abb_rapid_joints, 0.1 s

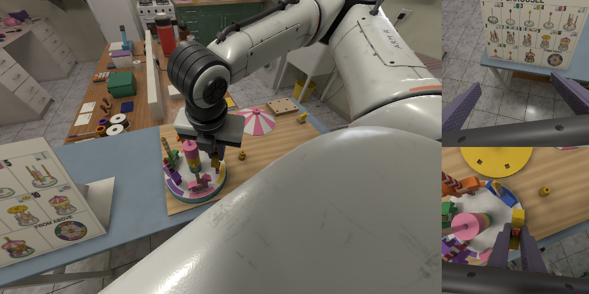R joints 111 42 -100 135 96 -93 141, 331 -183 156, 15 -18 -97, -76 -65 1, 17. L joints 125 117 -52 137 117 -109 25, 234 420 351, 65 0 -76, 0 -100 0, 128. Torso joints 395. Base. Head -37 52. Camera 130 -46 498, 49 -38 -78, -61 -80 0
T_ROB_R: MoveAbsJ [110.6,42.1,-99.6,135.3,95.7,-93.2,141.0], vmax, fine, tool0;
T_ROB_R: g_MoveTo 17.2;
T_ROB_L: MoveAbsJ [124.5,117.0,-52.4,137.0,116.8,-109.5,25.5], vmax, fine, tool0;
T_ROB_L: g_MoveTo 128.0;
Set_torso [395.3];
Set_base [0.0,0.0,0.0];
Set_head [-37.3,51.6];

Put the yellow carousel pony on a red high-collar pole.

T_ROB_R: MoveAbsJ [107.1,41.8,-102.3,136.2,90.2,-91.3,142.4], vmax, fine, tool0;
T_ROB_R: g_MoveTo 0.3;
Set_head [-37.2,51.6];
